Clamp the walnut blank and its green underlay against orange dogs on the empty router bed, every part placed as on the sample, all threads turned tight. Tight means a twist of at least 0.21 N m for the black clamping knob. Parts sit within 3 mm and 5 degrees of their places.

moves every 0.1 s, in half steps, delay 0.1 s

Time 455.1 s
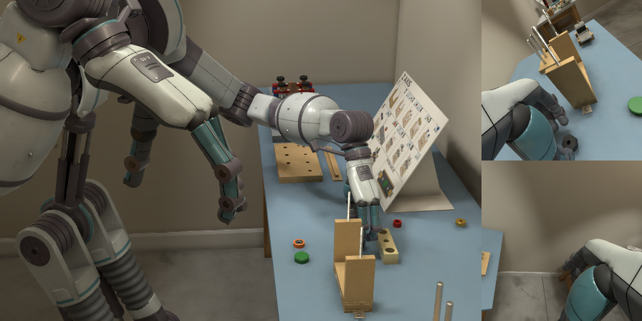C526 R485587418500600500585500448119t521486652i530630654m506630655e393622428 L569711595500600500472500596039t521472653i534413655m509412654e498669710

L500532500
L500520500
L500512500
L500508500
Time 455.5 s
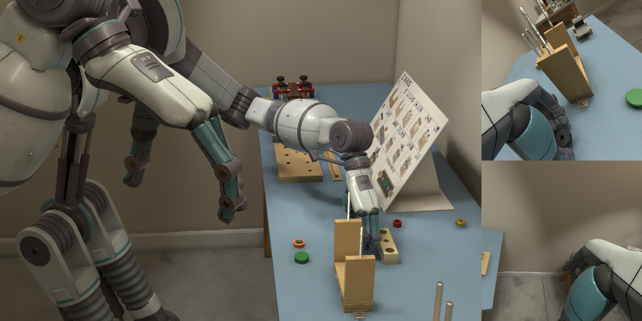C526 R485587418500600500585500448119t521486652i530630654m506630655e393622428 L570716595500600500472500596039t521472653i534413655m509412654e496671709

hold
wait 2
Lt500496500i500504500m500503500
Lt500495500i500505500m500505500
Lt500495500i500505500
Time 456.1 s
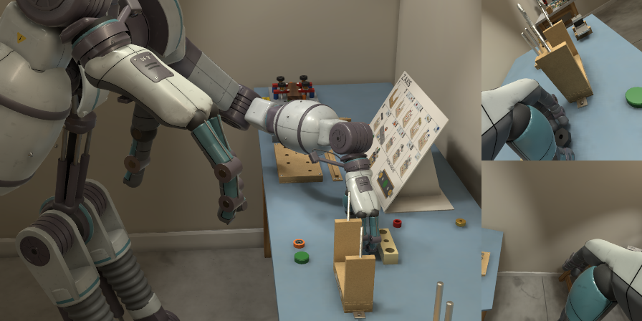C526 R485587418500600500585500447119t521486652i530630654m506630655e393622428 L570717595500600500472500596035t521470653i534415655m509414654e496671709

Lt500495500i500505500m500505500
Lt500496500i500505500m500505500
Lt500499500i500505500m500505500
Lt500497499i500501499m500500499
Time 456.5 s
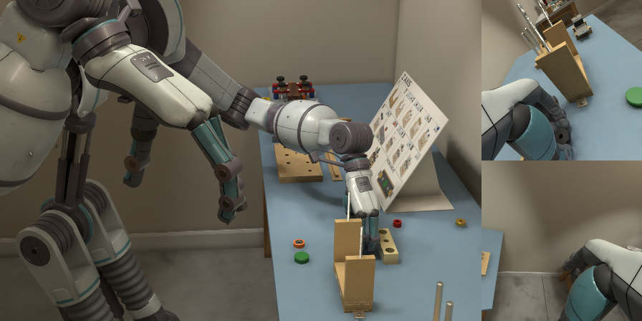C526 R485587418500600500585500448119t521486652i530630654m506630655e393622428 L570716595500600500472500596026t521466654i534420655m509419655e496671709

Lt500492498i499502499m500501499
Lt501488497i499503499m500503499
Lm500504499
Li499506499m499506498
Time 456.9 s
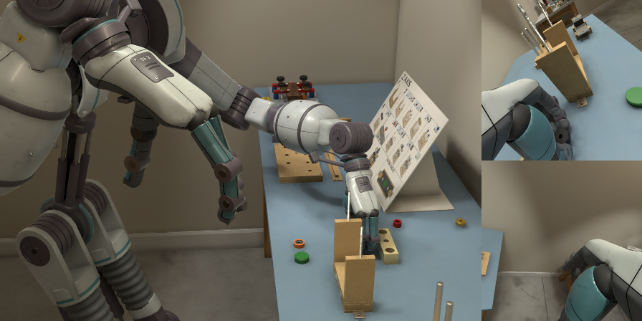C526 R485587418500600500585500448119t521486652i530630654m506630655e393622428 L570717595500600500472500596024t521464653i533420655m509418655e496671709

hold
hold
L500484504500498500500t501490498
L499466510500494500500
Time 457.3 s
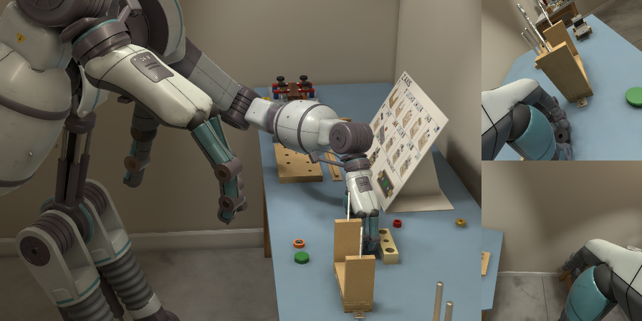C526 R485587418500600500585500447119t521486652i530630654m506630655e393622428 L570716595500600500472500596024t521464653i533420655m508419654e496671710

L497460530500486500500
L491468553500478500500
L486478579500466500500
L484482599500458500500
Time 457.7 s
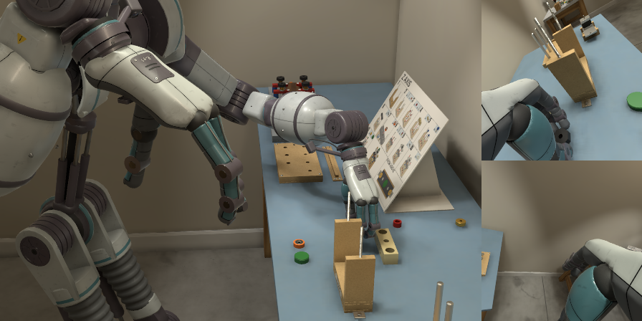C526 R485587418500600500585500448119t521486652i530630654m506630655e393622428 L568709603500600500461500592024t521464653i533420655m508419654e491666719

L481486609502452500500
L481486613502452500500e422456579
L481486611500452500500
L483486613502450500500
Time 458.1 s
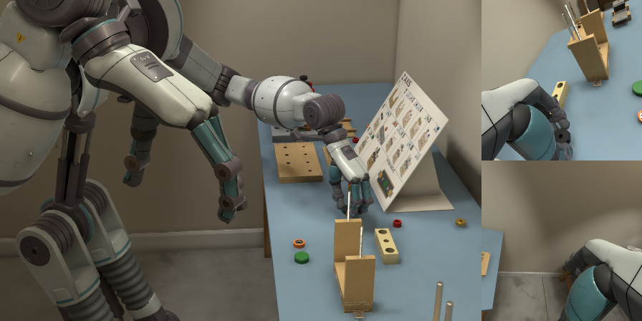C526 R485587418501600500585500448119t521486652i530630654m506630655e393622428 L564706625500600500433500574024t521464653i533421655m508419654e475657736

L483484611502450500500
L483486611502452500500e421460549
L481488611502452500500e414474536
L481488613502450500500e409488523
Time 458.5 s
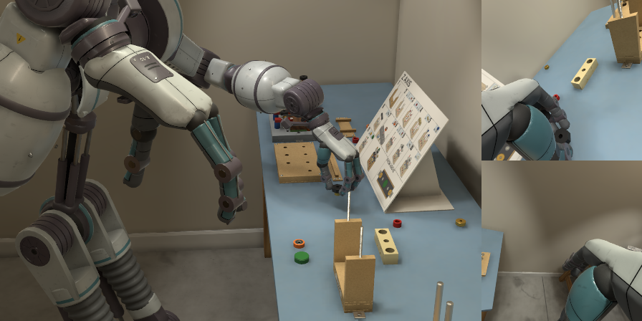C526 R485587418500600500585500448119t521486652i530630654m506630655e393622428 L561703647500600499411500546024t521464653i533421655m508419654e458648746

L481486613504450500500e408500513
L481490615504450500500
L481490615504450500500
L481490615504450500500
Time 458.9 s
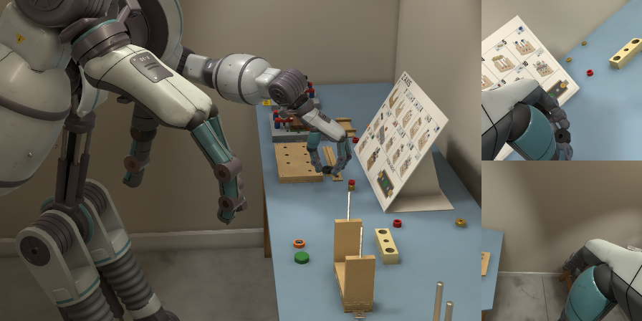C526 R485587418501600500585500447119t521486652i530630654m506630655e393622428 L557700670500600499401500513024t521464653i533421655m508419654e439649747

L481492615504450500500
L481492615502450500500
L481494615502450500500
L481494615502448502500e454522479
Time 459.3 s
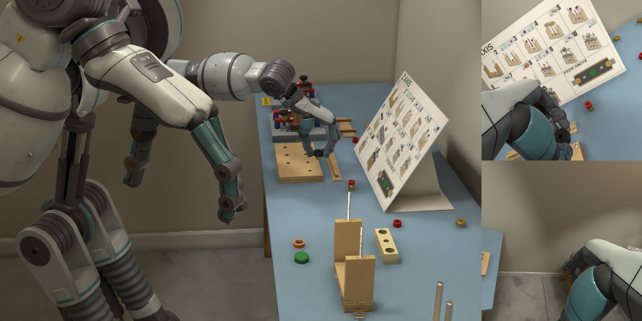C526 R485587418500600500585500448119t521486652i530630654m506630655e393622428 L553697694501600499402500478024t521464653i533421655m508419654e424655743

L481496615504448502500e464518482
L481494615504450502500e471518483
L479496613502450502500e478520482
L479494613502450502500e486520483
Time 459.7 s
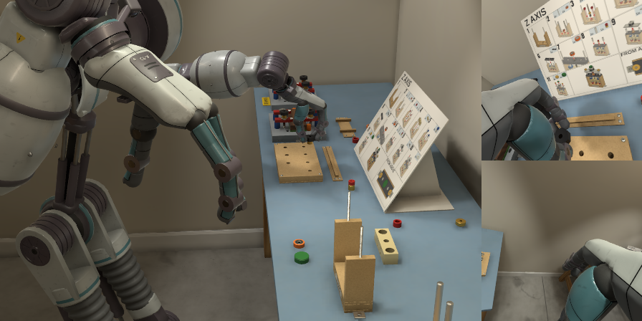C526 R485587418500600500585500448119t521486652i530630654m506630655e393622428 L549696717500600499417500445024t521464653i533421655m508419654e417658739

L481492613502450500500e495516485
L481492615504450500500
L481492613502448502500
L481490613502448502500
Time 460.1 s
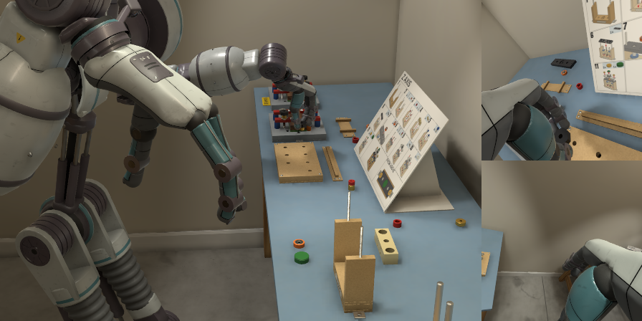C526 R485587418500600500585500448119t521486652i530630654m506630655e393622428 L545693741501600500441500419024t521464653i533421655m508419654e416661736

L481492613502450502500e522506500
L481492613502450502500e526502504
L481492613502450502500e534502505
L481492611502450502500e538502506
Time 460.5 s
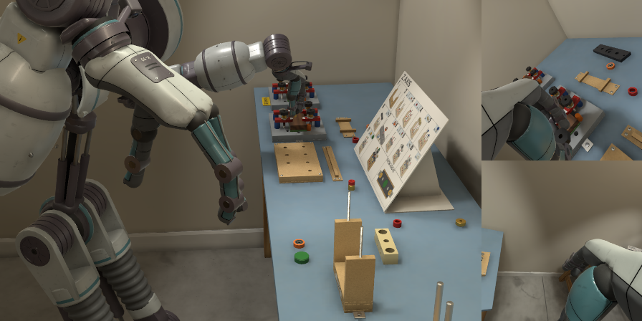C526 R485587418500600500585500448119t521486652i530630654m506630655e393622428 L541691764501600499473500404024t521464653i533421655m508419654e421662737

L481498609502452502500e540498506
L484504605502452502500e542498506
L484518599502456502500e542498506
L484532587502460502500e538500504
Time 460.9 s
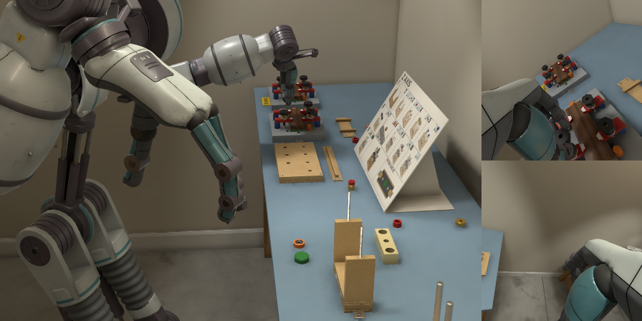C526 R485587418500600500585500447119t521486652i530630654m506630655e393622428 L538690787501600500507500400024t521464653i533421655m508419654e429662738

L487530569502468502500
L491524549500478502500
L496518526500488502500
hold
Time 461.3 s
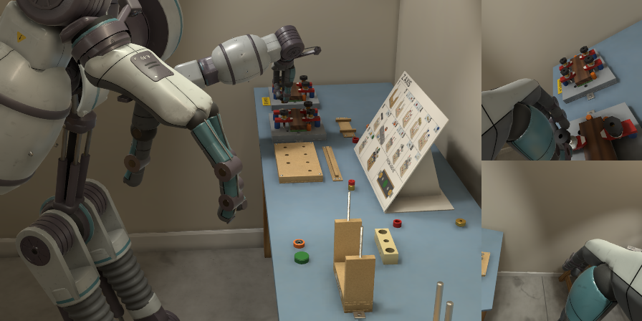C526 R485587418500600500585500447119t521486652i530630654m506630655e393622428 L535695800500600499527499404024t521464653i533421655m508419654e434662738

L500502498
L498500498502500500500
hold
L500502500
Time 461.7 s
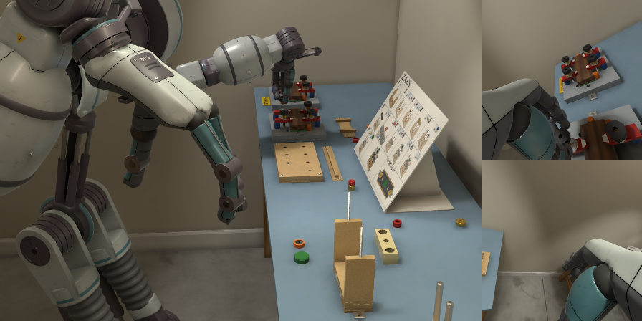C526 R485587418500600500585500448119t521486652i530630654m506630655e393622428 L535695800500600500528500404024t521464653i533421655m508419654e434662738

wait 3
L500500500
hold
hold
L500502500
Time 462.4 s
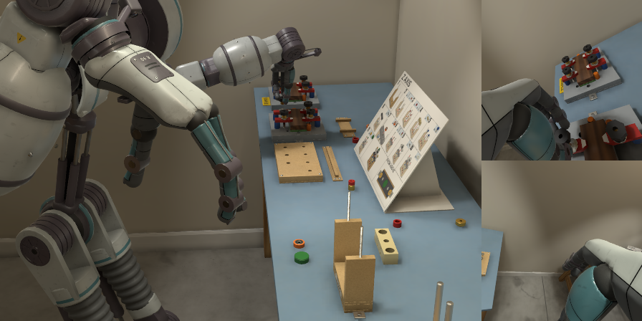C526 R485587418500600500585500448119t521486652i530630654m506630655e393622428 L535696801500600500528501404024t521464653i533421655m508419654e434662738

L500504498
L500506498
L500508498
L500510500
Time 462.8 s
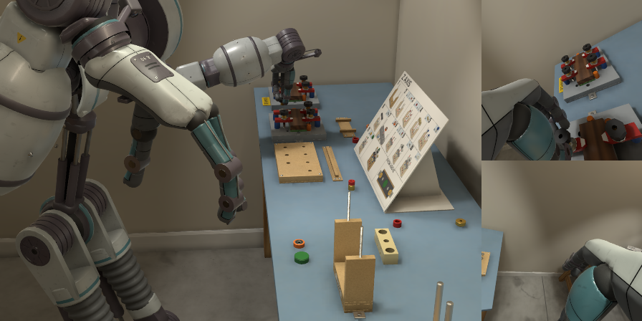C526 R485587418500600500585500448119t521486652i530630654m506630655e393622428 L535697800500600500528501404024t521464653i533421655m508419654e434663738

L500512500
L500512500
L500512500
L500510500
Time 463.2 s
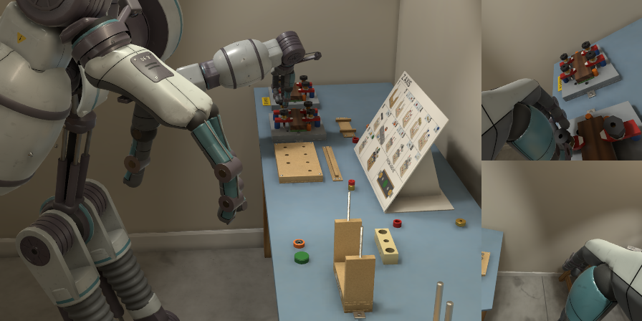C526 R485587418500600500585500448119t521486652i530630654m506630655e393622428 L535699800500600500528500404024t521464653i533421655m508419654e434663737

L500506500
L500498500
hold
hold
L502500500
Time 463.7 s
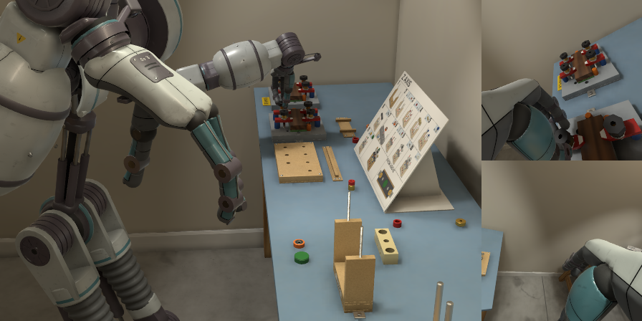C526 R485587418500600500585500448119t521486652i530630654m506630655e393622428 L535700800500600500528500404024t521464653i533421655m508419654e434664737

hold
hold
L502500502498520500500
L502500500498542500500
L500500500500564500500
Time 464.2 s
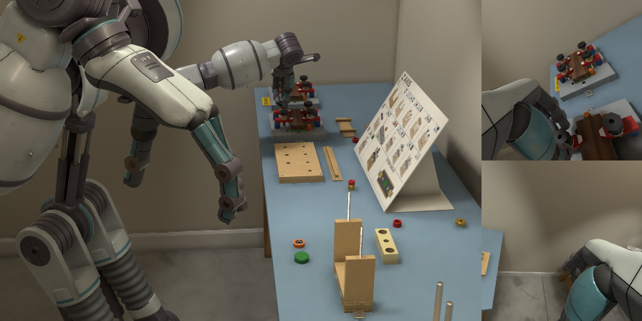C526 R485587418500600500585500448119t521486652i530630654m506630655e393622428 L535700800499600500515500401023t521464653i533422655m508419654e430663737

L500502498500578498500e421476508
L500502498498584498500
L502502500498580498500
L502502500498552498500
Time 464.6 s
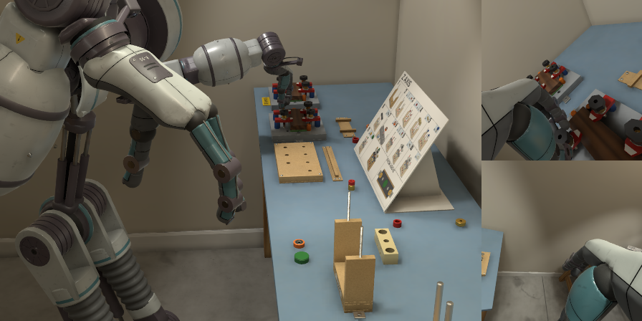C526 R484587418500600500585500448119t521486652i530630654m506630655e393622428 L535700800499600500460500408023t521464653i533422655m508420654e415657739

hold
hold
hold
L502500500500500500500t501490498m501504499
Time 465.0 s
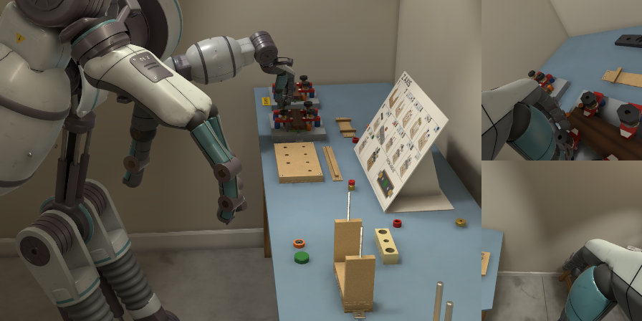C526 R485587418500600500585500448119t521486652i530630654m506630655e393622428 L535700800499600500452500412023t521465653i533422655m508420654e413656739

hold
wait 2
Lt501491498m500503499
Lt500496499i500501499m500501499
L502502498t500501500i500499500m500499500
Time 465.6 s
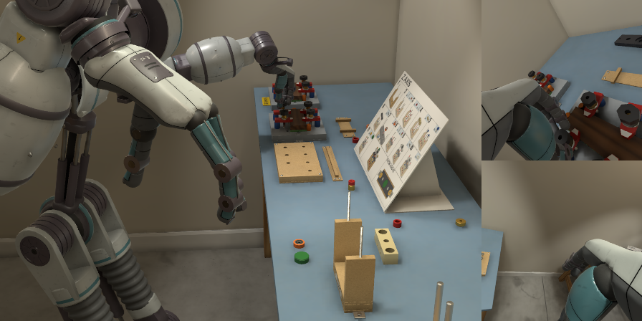C526 R485587418500600500585500447119t521486652i530630654m506630655e393622428 L535700800499600500452500412024t521465653i533422654m509420654e413656739

hold
Lt500501500i500499500
Li500499500m500499500
Lt501502500i500497500m500498500
Lt501505500i500493500m500494500
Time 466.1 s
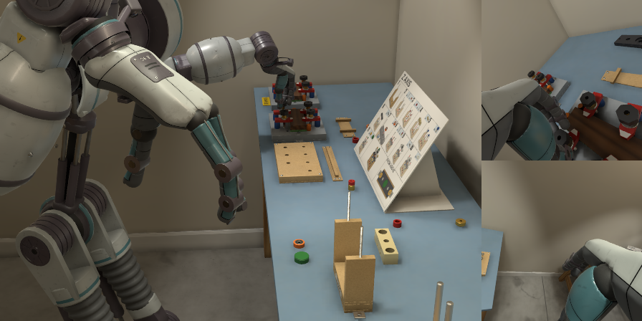C526 R485587418500600500585500447119t521486652i530630654m506630655e393622428 L535700800499600500452500412029t521467654i533420654m509417654e413656739

hold
Lt500502500m500497500
L500500502
L503504510m500501500
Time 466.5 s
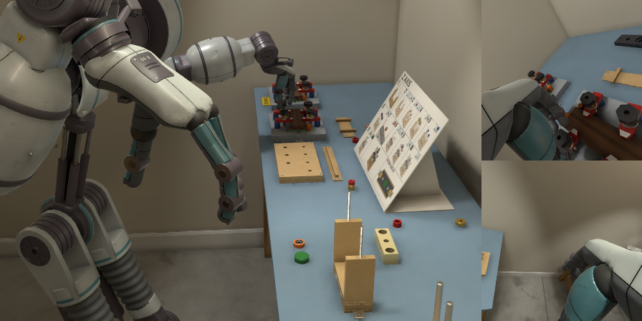C526 R485587418500600500585500447119t521486652i530630654m506630655e393622428 L535700800499600500452500412038t521471654i533414654m509412654e413656739

L506506523
L499506532
L488502541
L493504550t499492499
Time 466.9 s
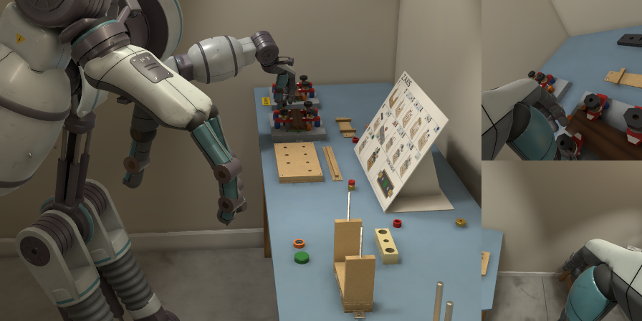C526 R485587417500600500585500447119t521486652i530630654m506630655e393622428 L535700805499600500452499412047t522481654i533414654m509413654e414655740

L511504553t499488498
L536502542t502485498
L550500521t506485498
L547500490t508490499e533494509
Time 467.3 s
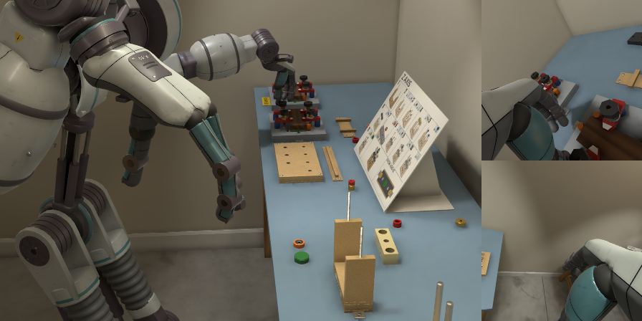C526 R484587418500600500585500448119t521486652i530630654m506630655e393622428 L539701813499600499452499413033t518467652i533414654m509413654e421654743

L534500465t506497500e518502502
L508498455t501504501e493508493
L486498454t499506501e473512487
L465500468t498506501e459510486
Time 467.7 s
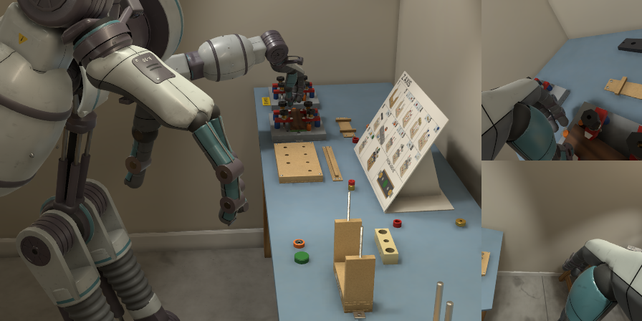C526 R485587418500600500585500447119t521486652i530630654m506630655e393622428 L543700805500600501452500412031t525465652i533414654m509413654e421655742

L453504485t496507501
L455504510498500500500t494508501
L463504535t489505500
L483504553t489499500
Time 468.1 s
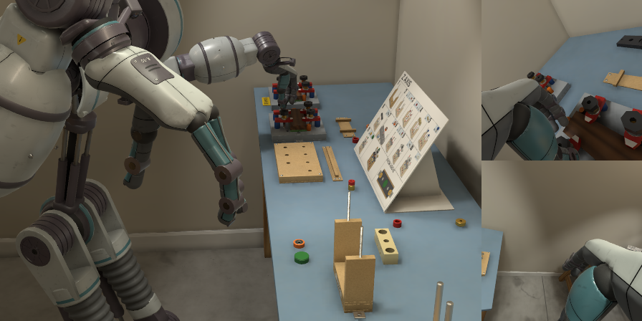C526 R485588417500600500585500447119t521486652i530630654m506630655e393622428 L535701804500600500452500412048t525482654i533414654m509413654e414656740

L509504557t491491499
L534502541t497487499
L548500519t502488499
L545498490t505490499
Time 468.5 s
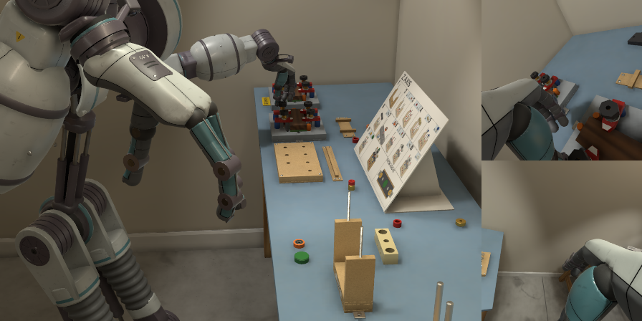C526 R485587419500600500585500448119t521486652i530630654m506630655e393622428 L539701813500600499452499412037t513471653i533414654m509413654e421654743

L533498467t507495500e514498503
L508500455t507500500
L486502452t506504501
L465502466t504508502
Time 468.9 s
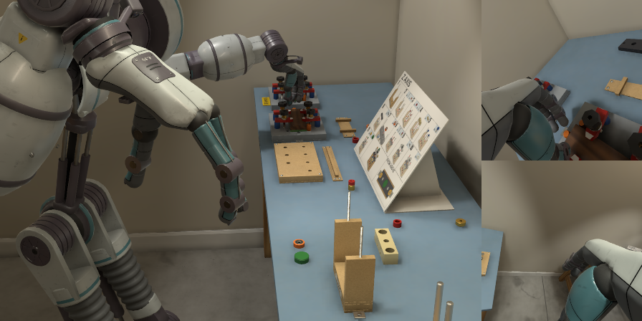C526 R485587418500600500585500447119t521486652i530630654m506630655e393622428 L543701805500600500452500412027t523461651i533414654m509413654e421654742

L451504485t500510502
L453504510t496511502
L461504532t491509501
L483504551t490503500
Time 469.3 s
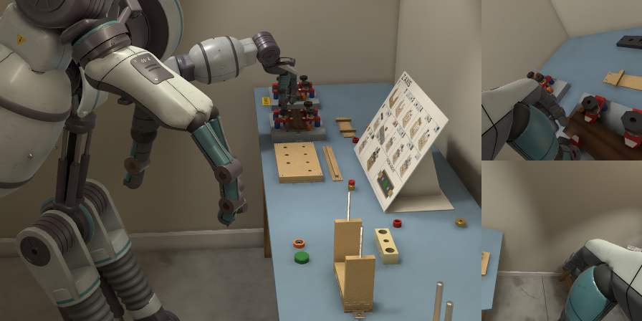C526 R485588417500600500585500447119t521486652i530630654m506630655e393622428 L536701804500600500452500412047t530481654i533414654m509413654e414656740

L509506557t490493499
L534504543t493486499
L550502523t499483499
L549500493t505486499e533492511
